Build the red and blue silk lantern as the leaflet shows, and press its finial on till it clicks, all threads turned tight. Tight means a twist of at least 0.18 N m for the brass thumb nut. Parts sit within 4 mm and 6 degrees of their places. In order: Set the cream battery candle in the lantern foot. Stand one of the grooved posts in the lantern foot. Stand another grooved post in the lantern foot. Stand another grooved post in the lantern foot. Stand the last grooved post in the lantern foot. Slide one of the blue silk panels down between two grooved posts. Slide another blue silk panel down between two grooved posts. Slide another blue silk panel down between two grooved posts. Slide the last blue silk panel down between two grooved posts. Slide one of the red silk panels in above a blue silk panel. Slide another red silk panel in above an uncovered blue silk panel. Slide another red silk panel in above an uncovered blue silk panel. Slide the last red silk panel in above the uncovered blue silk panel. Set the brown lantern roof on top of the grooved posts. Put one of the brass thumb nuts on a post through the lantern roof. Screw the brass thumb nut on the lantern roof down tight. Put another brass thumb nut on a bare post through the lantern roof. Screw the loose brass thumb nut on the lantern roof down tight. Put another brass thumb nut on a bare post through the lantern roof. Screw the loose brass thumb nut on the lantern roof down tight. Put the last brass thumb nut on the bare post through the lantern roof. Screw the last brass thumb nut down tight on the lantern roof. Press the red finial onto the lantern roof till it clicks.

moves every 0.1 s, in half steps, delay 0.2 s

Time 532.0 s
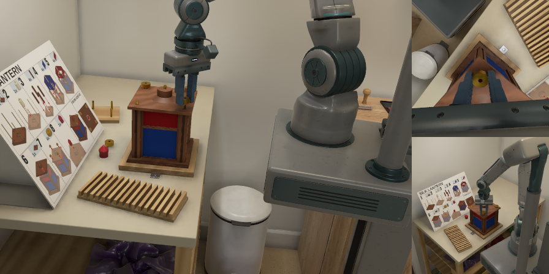C526 R495608512500600501426500433023e555485523

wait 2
R500498503499500499500
hold
R500502503497500500500
hold
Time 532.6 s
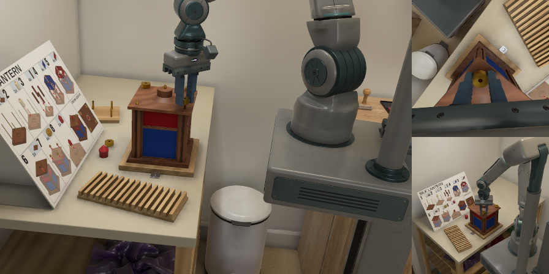C526 R495607512500600501426500433023e555485523

R500506500
R500510500
R500512500
R500500500
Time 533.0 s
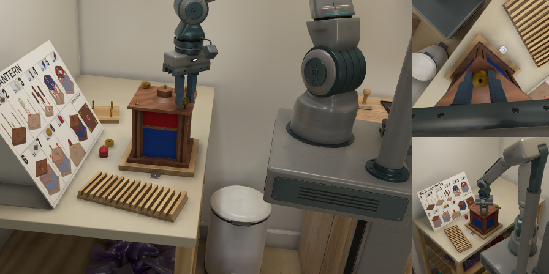C526 R495608513500600500426500433023e555486524

hold
hold
hold
hold
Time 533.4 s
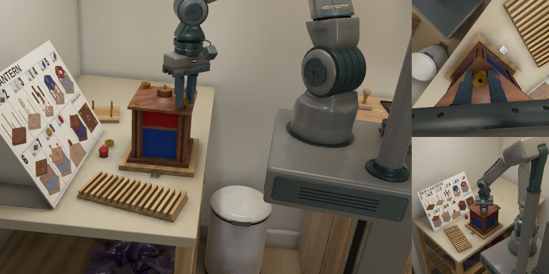C526 R495608513500600500426500433023e554486524

hold
R501494499
R501488499
R500490500
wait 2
